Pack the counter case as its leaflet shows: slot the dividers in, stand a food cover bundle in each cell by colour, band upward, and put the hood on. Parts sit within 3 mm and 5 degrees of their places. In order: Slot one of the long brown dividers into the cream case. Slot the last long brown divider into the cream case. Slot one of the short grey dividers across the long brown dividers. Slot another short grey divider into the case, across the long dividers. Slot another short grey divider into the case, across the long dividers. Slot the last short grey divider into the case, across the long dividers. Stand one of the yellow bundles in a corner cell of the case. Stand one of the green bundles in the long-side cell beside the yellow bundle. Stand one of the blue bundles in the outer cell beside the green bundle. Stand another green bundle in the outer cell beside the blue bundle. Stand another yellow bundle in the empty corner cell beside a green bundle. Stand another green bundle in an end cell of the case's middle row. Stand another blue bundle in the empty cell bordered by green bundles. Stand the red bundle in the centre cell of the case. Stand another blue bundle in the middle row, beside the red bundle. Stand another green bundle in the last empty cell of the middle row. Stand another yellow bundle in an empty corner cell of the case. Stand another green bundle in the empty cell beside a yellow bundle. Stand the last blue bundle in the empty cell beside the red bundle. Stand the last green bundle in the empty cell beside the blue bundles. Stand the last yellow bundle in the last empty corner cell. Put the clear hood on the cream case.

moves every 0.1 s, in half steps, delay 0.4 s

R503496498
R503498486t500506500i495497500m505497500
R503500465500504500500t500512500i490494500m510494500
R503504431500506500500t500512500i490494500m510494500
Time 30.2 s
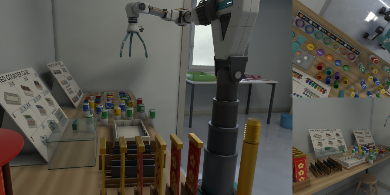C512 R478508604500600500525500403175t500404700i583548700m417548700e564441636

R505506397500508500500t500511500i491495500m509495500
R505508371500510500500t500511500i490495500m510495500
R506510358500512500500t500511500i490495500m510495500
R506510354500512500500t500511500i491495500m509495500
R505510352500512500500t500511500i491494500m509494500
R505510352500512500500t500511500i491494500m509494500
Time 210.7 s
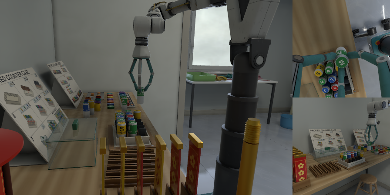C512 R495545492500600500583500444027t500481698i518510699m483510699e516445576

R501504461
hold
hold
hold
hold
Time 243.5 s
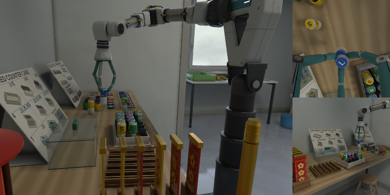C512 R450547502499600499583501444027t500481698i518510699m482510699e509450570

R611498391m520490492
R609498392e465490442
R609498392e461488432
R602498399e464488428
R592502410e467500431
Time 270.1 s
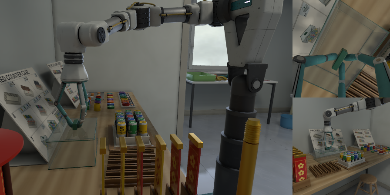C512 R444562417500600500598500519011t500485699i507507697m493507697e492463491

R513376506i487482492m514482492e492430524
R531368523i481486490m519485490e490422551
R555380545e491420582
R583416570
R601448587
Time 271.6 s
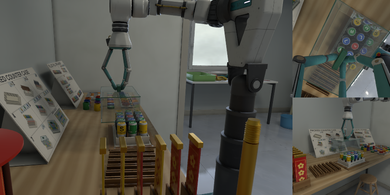C512 R478535448499600499598501519007t500485698i505506697m496506697e493442535

hold
Rt500522492i482485490m518485490
hold
hold
R503514498499500503500
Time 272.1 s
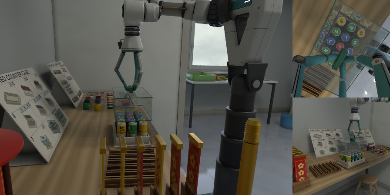C512 R487537456500600500598500519007t500485698i505506697m496506697e496443544

R501534497500502504500
R502556499
R501568497499502503500
R503564498e497534499
R503550498
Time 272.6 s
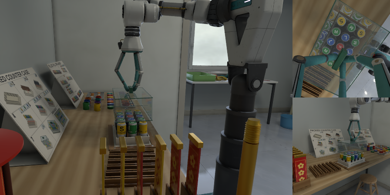C512 R487539456499600500598501519007t500485698i505506697m496506697e496443544

R503528498
hold
hold
hold
hold
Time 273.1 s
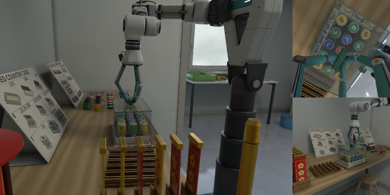C512 R487551455498600500598502518007t500485698i505506697m496506697e495450543

R503498501499500503500
R503502501m517484490
R503506501
R502508499
R502508499
R503508498
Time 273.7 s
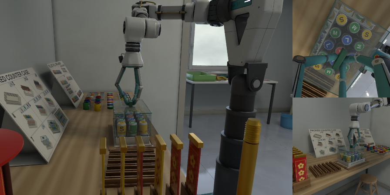C512 R487552455498600499598502518007t500485698i505506697m496506697e495451543

R503506498
hold
hold
Ri483484490
hold
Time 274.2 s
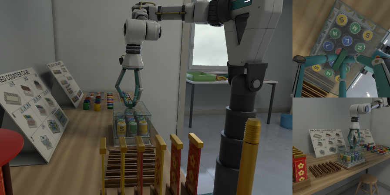C512 R487554456497600499598503518007t500485698i505506697m496506697e495452543

hold
R502508499
R502520499
R503530501
R504532500
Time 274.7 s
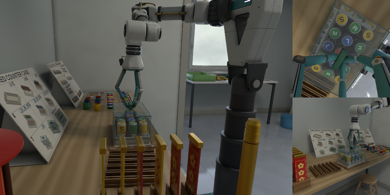C512 R487555456497600499598503518007t500485698i505506697m496506697e495452542

hold
R503510498
hold
hold
hold
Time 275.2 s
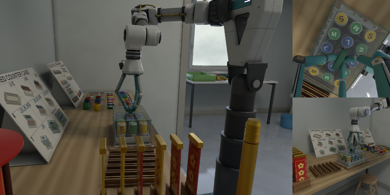C512 R487560456497600499598503518007t500485698i505506697m496506697e495455542

R502500499t500517494i487488493m513487493
Rt500506498i496496498m504496498
Rt500499500i501500500m499500500
Rt500499500i501501500m499501500
Rt500498500i501501500m499501500
Rt500498500i502501500m498501500
Rt500494500i508503501m492503501
Rt500489501i516506502m483506502
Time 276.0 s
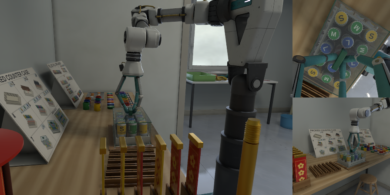C512 R487561456497600499598503518011t500483699i506507697m495507697e494456542

R502492499t500484501i519508502m480508502
R502484499t500482500i519509501m480509501
R502462499t500482500i518509501m483509501
R503440498t500483500i517509500m483509500
R503406498501500497500i512506500e505444511
R503380498t500496500
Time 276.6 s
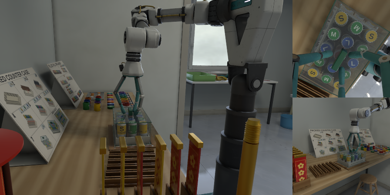C512 R487561456497600499598503518040t500471700i521514699m479514699e495456542

R502368499502500496500
R503374498502498496500
R503398498502498496500
R503426498
R502456499
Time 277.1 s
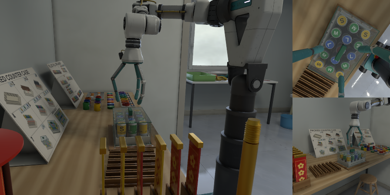C512 R487546456498600499598503518089t500448700i544525699m456525699e495449543

hold
hold
hold
hold
hold
